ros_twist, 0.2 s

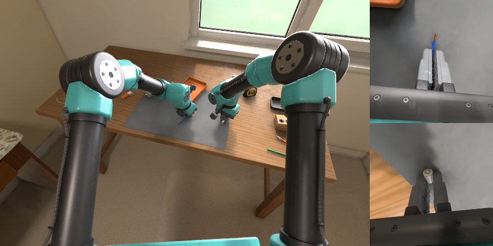R 659 -232 12, 0 0 -100, 64 77 0, 10. L 699 -56 18, 28 -25 -93, -67 -74 0, 4. Camera 48 -4 696, 66 -3 -75, -5 -100 0

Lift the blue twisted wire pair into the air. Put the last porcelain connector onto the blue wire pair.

right_twist: {linear: {x: -0.001, y: -0.002, z: 0.000}, angular: {x: 0.00, y: 0.00, z: 0.00}}
right_gripper: {position: 0.000}
left_twist: {linear: {x: 0.000, y: -0.002, z: 0.000}, angular: {x: 0.00, y: 0.00, z: 0.00}}
left_gripper: {position: 0.000}
